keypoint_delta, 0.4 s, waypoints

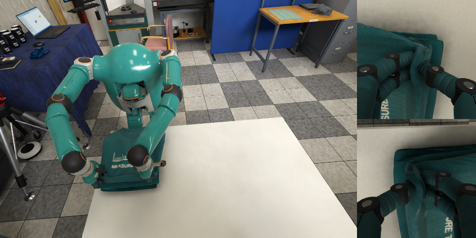R -386 735 364, -2 98 22, -8 -22 97, 1, tips 0 -7 145, 12 12 146, -12 11 146. L -167 734 381, -1 97 22, 7 22 -97, 0, tips 0 8 143, 12 -9 146, -12 -10 146. Base. Camera 829, -4 71 70, 100 6 0

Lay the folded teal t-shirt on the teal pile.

R500505494500497508500499500t500530480i500477488m500478489 L500505491500498506500498506t500474483i500522489m500522489 B500500500
